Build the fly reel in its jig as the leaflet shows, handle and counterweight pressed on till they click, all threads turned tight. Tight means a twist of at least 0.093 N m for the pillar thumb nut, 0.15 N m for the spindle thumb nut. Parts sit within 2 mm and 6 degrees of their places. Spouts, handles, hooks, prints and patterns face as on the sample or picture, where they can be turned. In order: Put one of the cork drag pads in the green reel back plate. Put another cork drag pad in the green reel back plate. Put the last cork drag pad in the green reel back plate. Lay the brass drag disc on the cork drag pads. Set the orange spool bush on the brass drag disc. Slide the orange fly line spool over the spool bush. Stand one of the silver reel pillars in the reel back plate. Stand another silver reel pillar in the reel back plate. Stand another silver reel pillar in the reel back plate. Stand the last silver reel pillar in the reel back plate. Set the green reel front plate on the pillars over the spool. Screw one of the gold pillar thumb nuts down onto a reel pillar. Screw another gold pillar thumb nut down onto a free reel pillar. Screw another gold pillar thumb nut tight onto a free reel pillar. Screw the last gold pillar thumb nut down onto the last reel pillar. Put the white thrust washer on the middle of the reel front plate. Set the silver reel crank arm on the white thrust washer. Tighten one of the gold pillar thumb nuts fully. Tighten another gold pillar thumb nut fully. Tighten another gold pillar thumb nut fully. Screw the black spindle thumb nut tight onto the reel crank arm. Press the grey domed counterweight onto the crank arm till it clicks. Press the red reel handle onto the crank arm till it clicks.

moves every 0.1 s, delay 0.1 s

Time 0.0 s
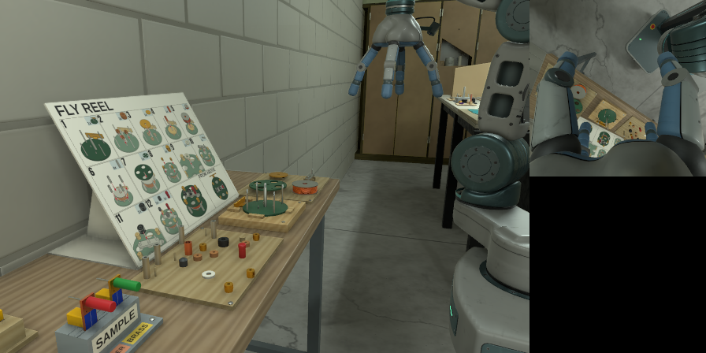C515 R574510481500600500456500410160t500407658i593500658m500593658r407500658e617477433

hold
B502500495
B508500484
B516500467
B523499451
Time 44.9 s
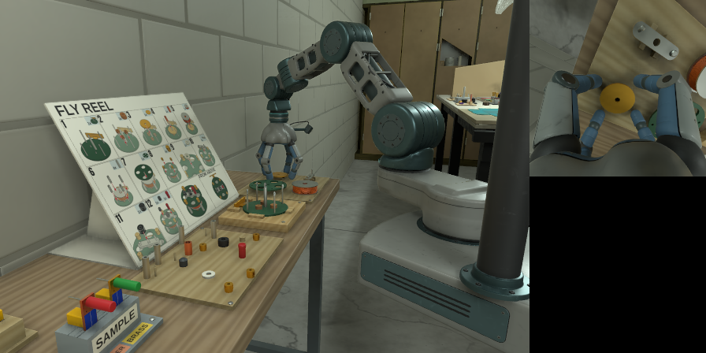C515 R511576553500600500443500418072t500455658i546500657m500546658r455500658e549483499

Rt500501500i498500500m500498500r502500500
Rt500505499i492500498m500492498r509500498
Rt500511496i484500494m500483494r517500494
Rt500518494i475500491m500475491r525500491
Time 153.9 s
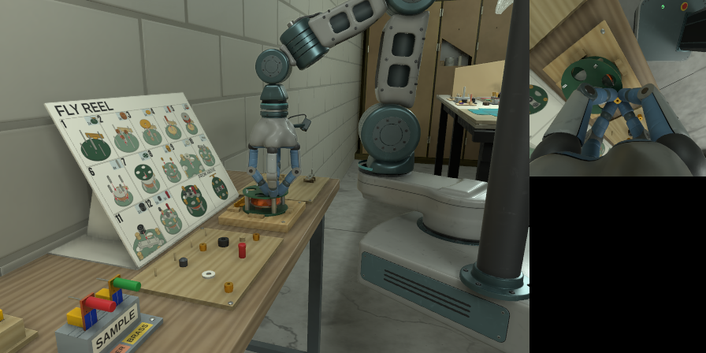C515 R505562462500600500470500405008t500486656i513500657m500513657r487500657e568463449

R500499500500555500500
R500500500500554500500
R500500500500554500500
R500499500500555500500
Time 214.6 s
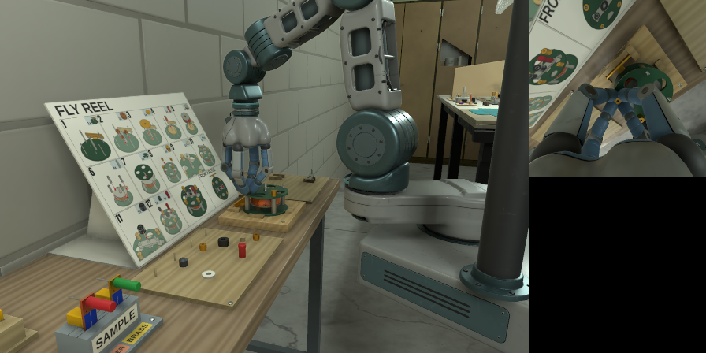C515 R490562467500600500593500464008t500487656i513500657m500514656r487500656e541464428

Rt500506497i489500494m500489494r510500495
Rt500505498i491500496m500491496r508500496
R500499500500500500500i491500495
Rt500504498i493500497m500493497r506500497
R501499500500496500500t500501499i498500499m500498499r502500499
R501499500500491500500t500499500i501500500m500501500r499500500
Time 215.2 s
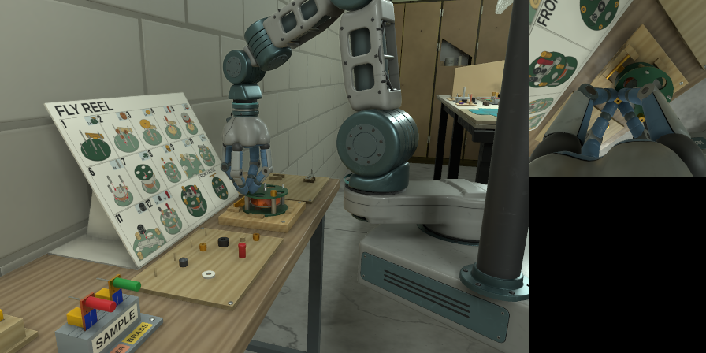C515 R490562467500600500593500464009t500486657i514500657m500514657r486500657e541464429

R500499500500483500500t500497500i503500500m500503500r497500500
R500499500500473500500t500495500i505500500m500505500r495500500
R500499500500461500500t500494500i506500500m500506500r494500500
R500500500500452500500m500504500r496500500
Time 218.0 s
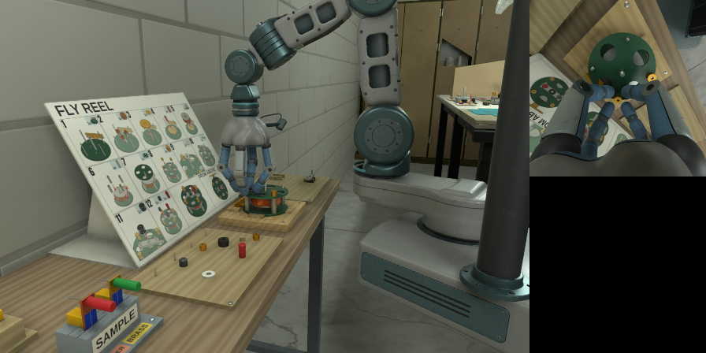C515 R490562467500600500498500400023t500479657i521500657m500521657r479500657e552464452

R500500500500446500500
R500500500500447500500
R500500500500453500500
R500500500500463500500
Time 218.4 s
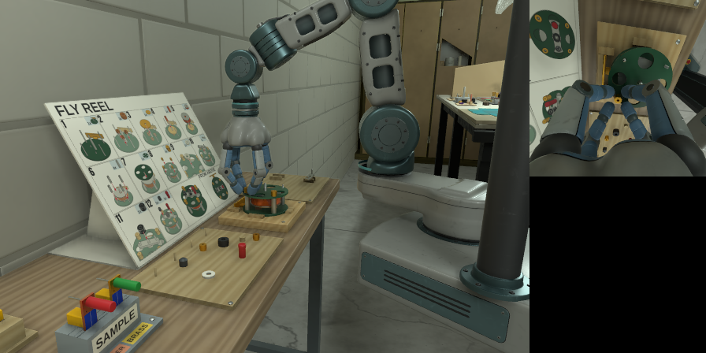C515 R490562467500600500569500427023t500479657i522500657m500521657r479500657e553464455

R500500500500479500500
hold
hold
hold
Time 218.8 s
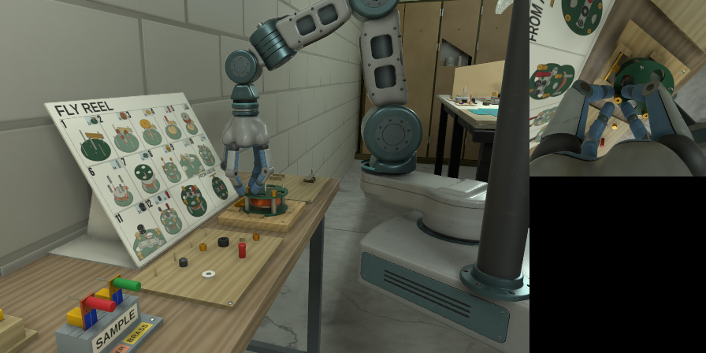C515 R490562467500600500585500448023t500479657i521500657m500521657r479500657e553464455

R500500500500500500500
Rt500504500i495500500m500495500r504500500
hold
Rt500504500
Rt500504500i495500500m500495500r504500500
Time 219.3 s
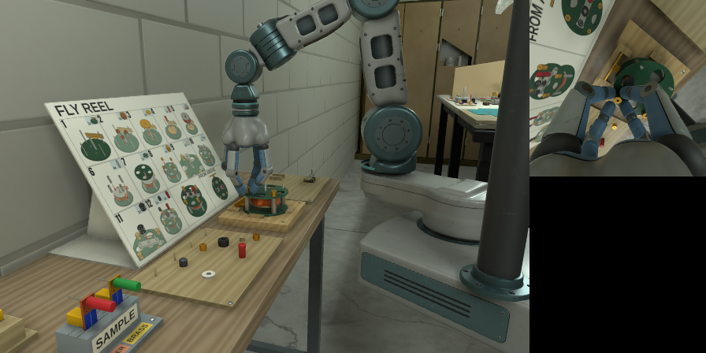C515 R490562467500600500585500448015t500483657i517500657m500517657r482500657e553464455

Rt500504500i495500500m500495500r504500500
Rt500504500i495500500
Rt500499500i500500499m500500499r504500500
R500500500t500502499i496500498m500496498r502500499
Rt500506497i491500495m500490495r508500496
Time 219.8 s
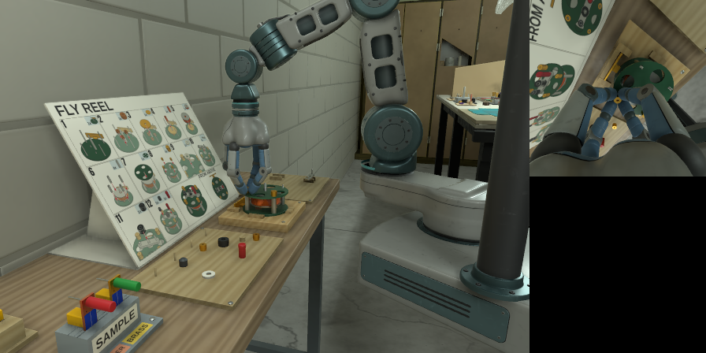C515 R490562467500600500585500448011t500485658i515500658m500515658r485500658e553464455

Rt500509495i485500493m500485493r512500493
R500500500500507500500t500507497i488500495m500489495r509500495
R500500500500518500500i489500495
R500500500500532500500
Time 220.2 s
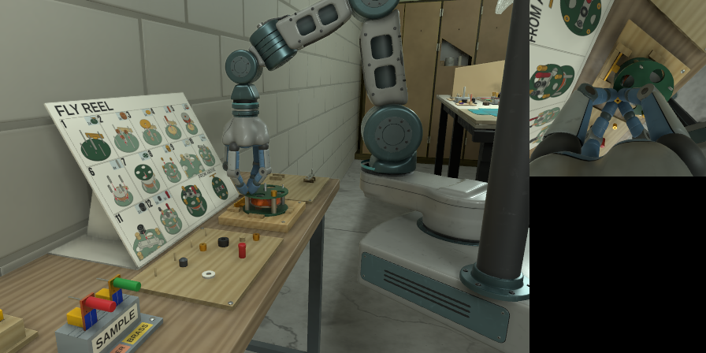C515 R490562467500600500581500442008t500486657i513500657m500513657r486500657e553464455

R500500500500545500500t500507497i489500494m500489494r510500495
R500500500500552500500t500508496i487500493m500487493r511500494
R500500500500554500500i486500492m500485492r513500493
R500500500500555500500t500509495i485500492e498499489
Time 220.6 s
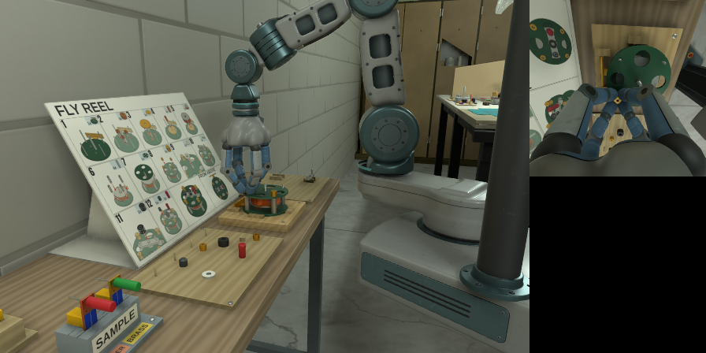C515 R490562467500600500529500404008t500486657i513500657m500513657r486500657e552464453

R500500500500555500500
R500499500500555500500
R500499501500555500500
R500500500500555500500
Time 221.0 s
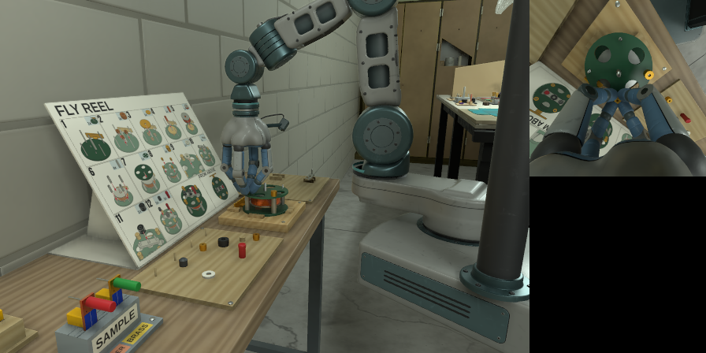C515 R490562467500600500451500413007t500487657i513500657m500513657r486500657e551464448

R500500500500555500500
R500499500500555500500
R500499500500555499500
R500499500500554499500
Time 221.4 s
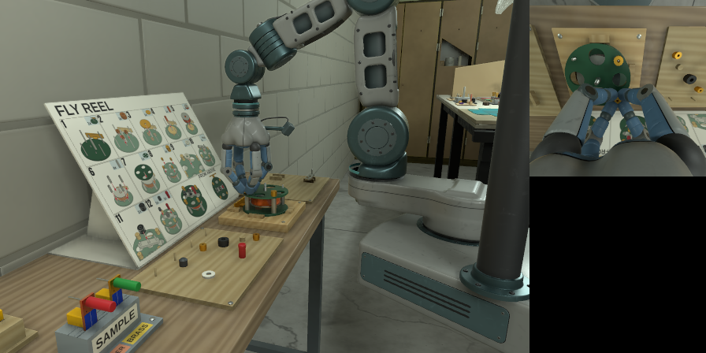C515 R490562467500600500403500475007t500487657i513500657m500513657r486500657e550464445

R500499500500554500500
R500499500500555500500
R500499500500555500500
R500500500501555500500
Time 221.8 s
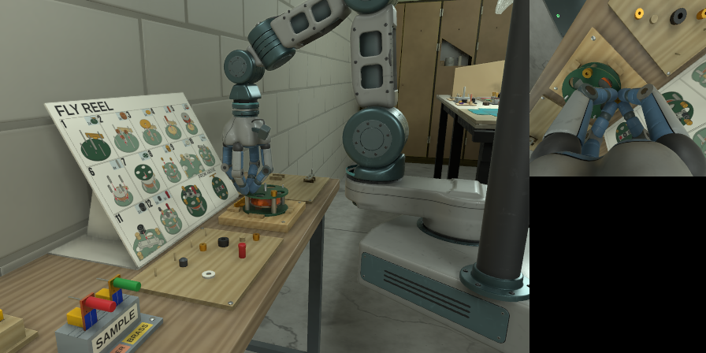C515 R490562467500600500415500552007t500486657i513500657m500513657r486500657e548464441

R500500500501555500500
R500499500500555500500
R500499500500554500500
R500499500500554500500
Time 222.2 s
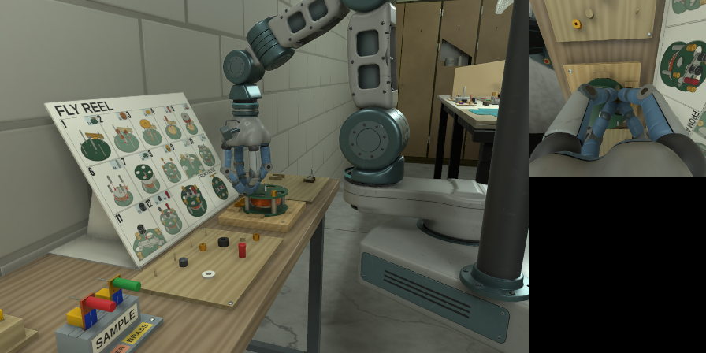C515 R490562467500600500479500598007t500486657i513500657m500513657r486500657e546464436

R501499500500555500500
R501500500500555500500
R500500500500555500500
R500499500500555500500
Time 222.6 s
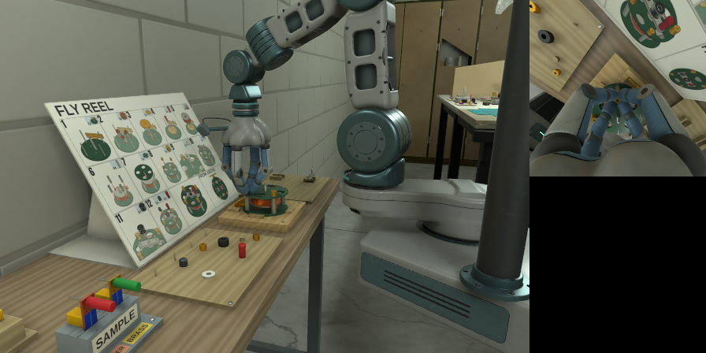C515 R490562467500600500555500583007t500486657i513500657m500513657r486500657e544464433

R500499500500555500500
R500499500500555500500
R500500500500554500500
R500500500500550500500
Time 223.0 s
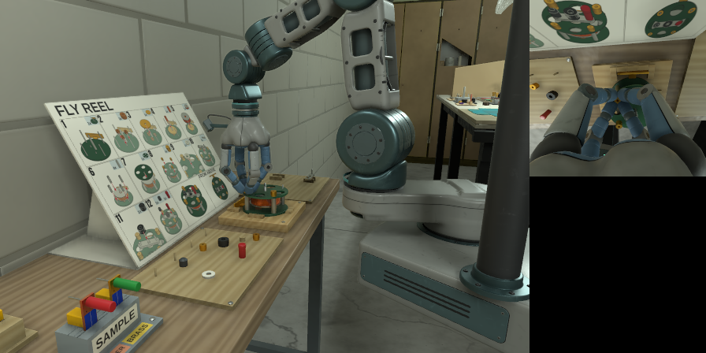C515 R490562467500600500598500518007t500486657i513500657m500513657r486500657e542464430

R500499500500543500500
R500499500500530500500
R500500500500514500500
R500499500500504500500
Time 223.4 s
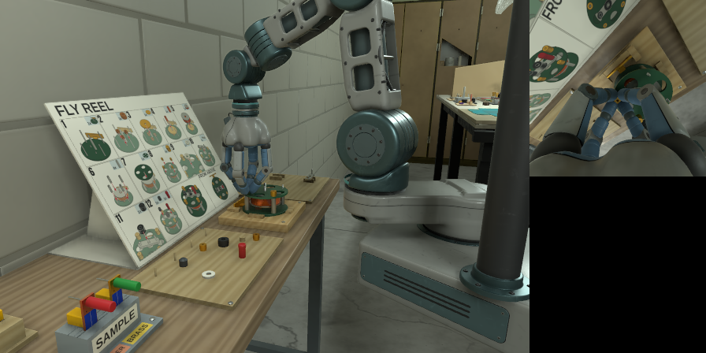C515 R490562467500600500594500465007t500486657i513500657m500513657r486500657e541464429

Ri486500492r514500492
hold
R500499500500497500500t500504498i493500496m500492496r507500496
R500499500500494500500t500499500i499500500m500501500r499500500
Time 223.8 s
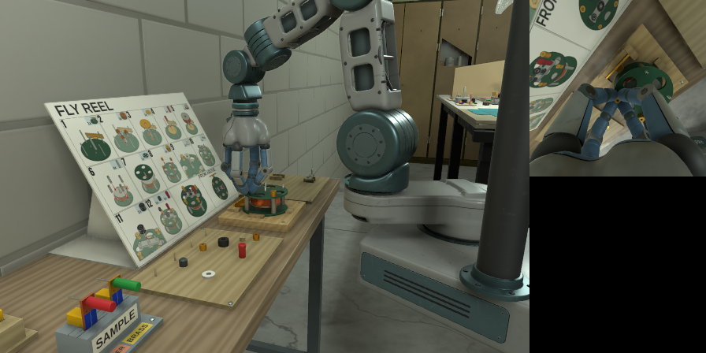C515 R490562467500600500593500464007t500486657i513500657m500513657r486500657e541464429

R500499500500487500500t500498500i502500500m500502500r498500500
R500499500500478500500t500496500i504500500m500504500r496500500
R500499500500467500500t500494500i507500500m500507500r494500500
R501499500500456500500i507500499
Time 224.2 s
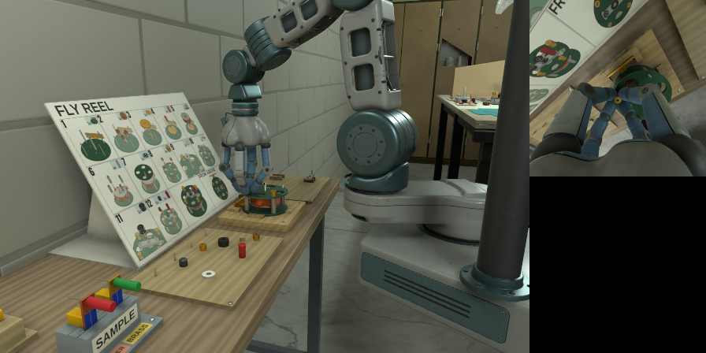C515 R490562467500600500599500488014t500483657i516500657m500516657r483500657e541464429

R501500500500449500500i505500500
R500500500500446500500i502500500
R500500500499446500500
R500500500499446500500
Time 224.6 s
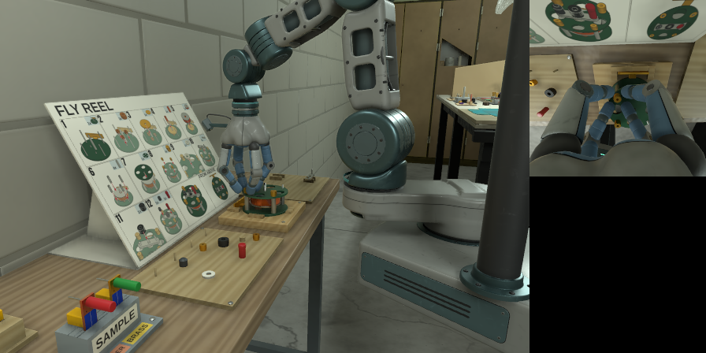C515 R490562467500600501581499558024t500479657i522500657m500522658r479500657e543464432

R500500501500446500500
R500500501500446500500
R500500500500446500500
R501500500499446500500
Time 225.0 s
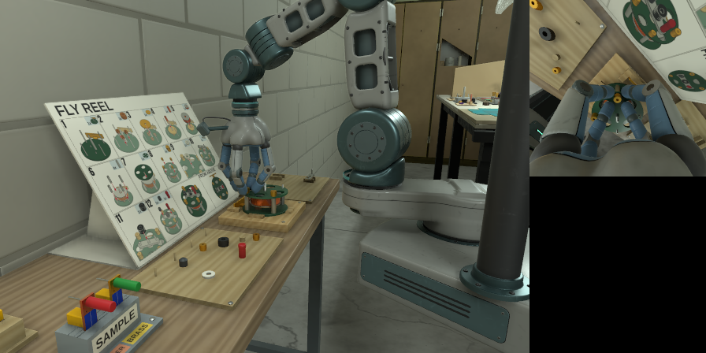C515 R490562467500600500515500599024t500479657i522500657m500522658r479500657e545464436

R501500500499446500500
R500500500500446500500
R500500500500446500500
R500500500500446500500
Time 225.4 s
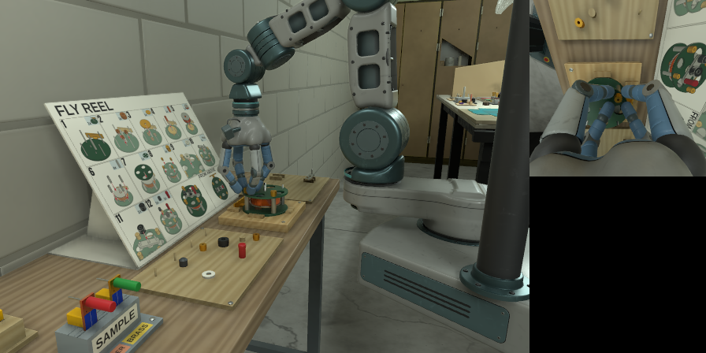C515 R490562467500600500440500580024t500479657i522500657m500522658r479500657e548464440

R500500500500446500500e502500507
R500500500500446500500
R500500500500446500500
R500500500500446500500
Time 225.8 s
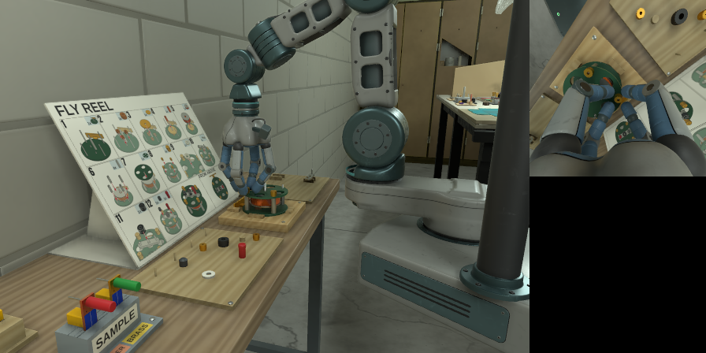C515 R490562467500600500401500514024t500479657i522500657m500522658r479500657e549463443

R500500500500446500500
R500500500500446500500
R500500500500446500500
R500500500500446500500
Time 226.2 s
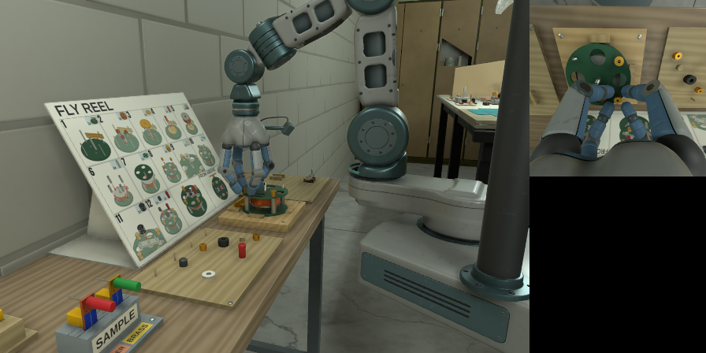C515 R490562467500600500421500439024t500479657i522500657m500522658r479500657e551464447

R500500500500446500500
R500500500500446500500
R500500500500446500500
R500500500500446500500
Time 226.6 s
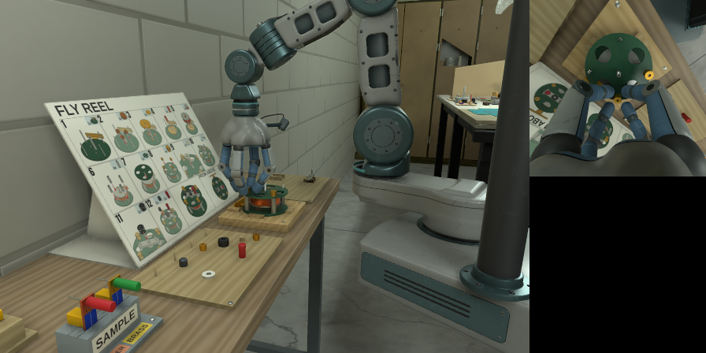C515 R490562467500600500488500401024t500479657i522500657m500522658r479500657e552464451

R500500500500446500500
R501500500500446500500
R501500500500450500500
R500500500500457500500
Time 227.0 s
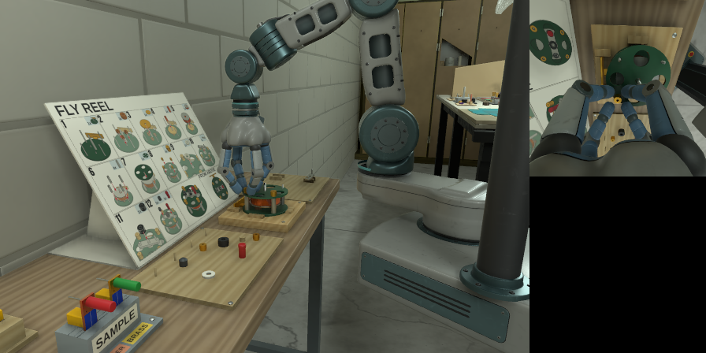C515 R490562467500600500562500422024t500479657i522500657m500522658r479500657e553464454

R500500500500470500500
R500500500500486500500
hold
hold
